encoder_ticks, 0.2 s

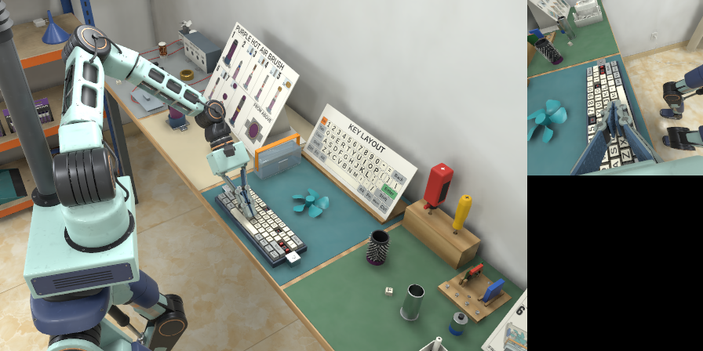R joints -92 70 -56 112 21 44 -79, 391 145 834, 24 -65 -72, -93 -36 2, 1. Torso joints 368. Base. Camera 198 -864 1838, 17 74 -65, 97 -22 0
999,2848,1414,3321,2292,2546,1144,1,368,0,0,2048

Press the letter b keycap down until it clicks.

1004,2853,1422,3316,2296,2542,1145,2,368,0,0,2048
